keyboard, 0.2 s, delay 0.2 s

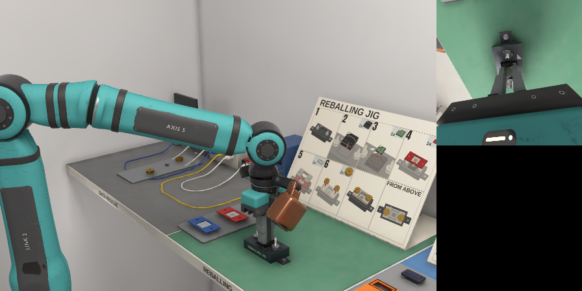R 88 592 1115, 0 100 0, 74 0 67, 14. Camera 632, -1 31 95, 100 4 0

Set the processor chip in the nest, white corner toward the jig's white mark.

> z15
